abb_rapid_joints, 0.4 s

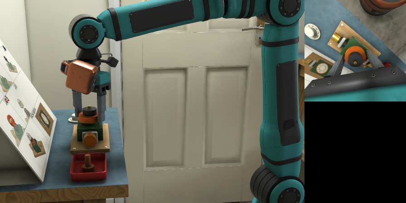R joints -25 0 101 0 79 -42, 601 255 951, 1 0 -100, -93 38 -1, 68. Camera 245 1360 1344, 16 -94 -30, -99 -16 0
MoveAbsJ [-25.3,0.1,100.6,-0.1,78.8,-42.4], vmax, fine, tool0;
g_MoveTo 67.8;

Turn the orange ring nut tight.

MoveAbsJ [-25.3,0.1,100.5,0.2,78.9,-101.8], vmax, fine, tool0;
